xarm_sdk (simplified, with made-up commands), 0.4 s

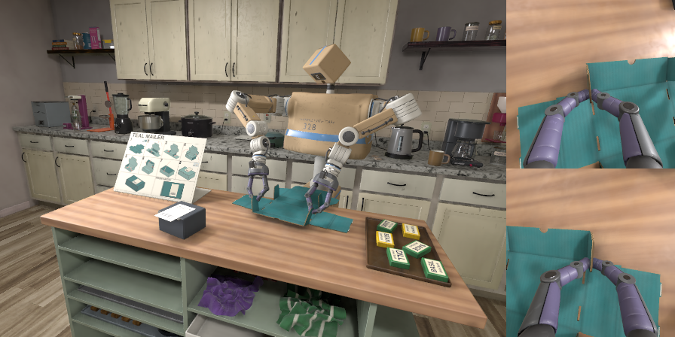R 505 -129 55, 47 22 -85, 11 -97 -19, 0, tips 0 -7 144, 0 6 145. L 500 106 61, 47 -22 -85, -9 -98 20, 0, tips 0 6 145, 0 -7 146. Base. Camera 1411 365 468, -84 -48 -27, -50 86 3
right.set_servo_cartesian([505.4, -129.3, 54.6, -167.3, -28.8, 0.3])
right.set_gripper_position(0)
right.move_thumb(0.0, -6.9, 143.9)
right.move_index(0.0, 5.5, 145.2)
left.set_servo_cartesian([500.3, 105.7, 60.6, 167.0, -28.8, 0.9])
left.set_gripper_position(0)
left.move_thumb(0.0, 5.7, 144.7)
left.move_index(0.0, -6.8, 145.5)
base.move(0.0, 0.0, 0.0)

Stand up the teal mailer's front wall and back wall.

right.set_servo_cartesian([482.2, -121.6, 41.2, -165.2, -30.0, 0.4])
right.move_thumb(0.0, 18.8, 128.1)
right.move_index(0.0, -33.6, 115.4)
left.set_servo_cartesian([477.0, 105.2, 42.9, 165.1, -30.0, 0.8])
left.move_thumb(0.0, -21.9, 126.7)
left.move_index(0.0, 32.3, 116.5)
base.move(-0.1, 0.2, 0.0)
